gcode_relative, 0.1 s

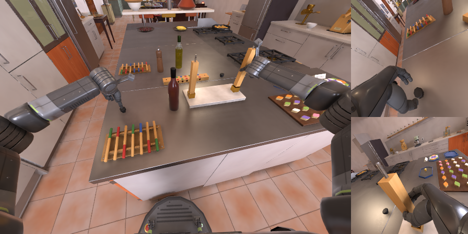R 748 -430 173, 81 16 -56, 19 -98 -2, 24, tips 15 28 124, 23 67 125, 6 67 125, -10 43 56, -22 42 51. L 598 287 69, 0 0 -100, -87 -50 0, 46, tips 15 -16 124, 24 -77 125, 6 -77 125, -10 -40 66, -22 -39 60. Base. Head -2 45. Camera 98 -3 494, 67 -2 -74, -3 -100 0

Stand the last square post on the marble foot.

T1 G91 G1 X-0.3 Y0.3 Z-2.9 A0.0 B0.0 C0.0 S9.4
